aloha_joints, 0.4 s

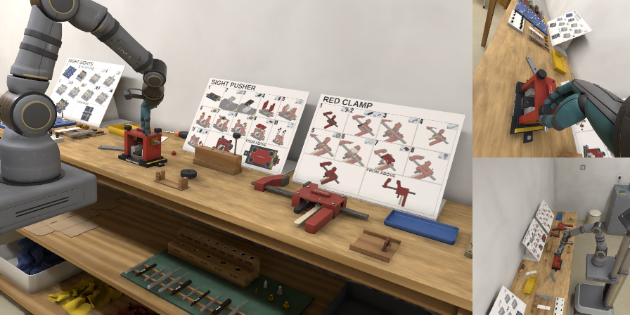R joints 9 10 -4 118 49 47 -99, 448 13 119, 0 -1 -100, 61 79 -1, 17, tips 12 23 105, 20 52 105, 6 53 105. Torso joints 559. Base. Camera -444 -924 422, 80 53 -28, 57 -82 7
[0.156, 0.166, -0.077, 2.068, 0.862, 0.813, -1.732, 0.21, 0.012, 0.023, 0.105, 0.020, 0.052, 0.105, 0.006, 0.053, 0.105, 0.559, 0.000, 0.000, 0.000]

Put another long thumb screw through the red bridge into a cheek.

[0.055, -0.020, -0.032, 2.295, 0.663, 0.308, -0.905, 0.02, 0.015, 0.041, 0.099, 0.018, 0.043, 0.102, 0.005, 0.046, 0.103, 0.559, 0.000, 0.000, 0.000]
